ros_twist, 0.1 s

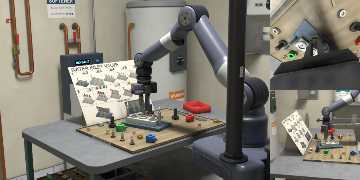R 566 165 79, 0 0 -100, 0 -100 0, 15. Base. Camera -988 910 501, 90 -40 -19, -41 -91 -2

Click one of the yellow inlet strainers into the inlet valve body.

twist: {linear: {x: 0.000, y: -0.009, z: -0.012}, angular: {x: 0.00, y: 0.00, z: 0.00}}
gripper: {position: 0.007}
cmd_vel: {linear: {x: 0.000, y: 0.000}, angular: {z: 0.00}}
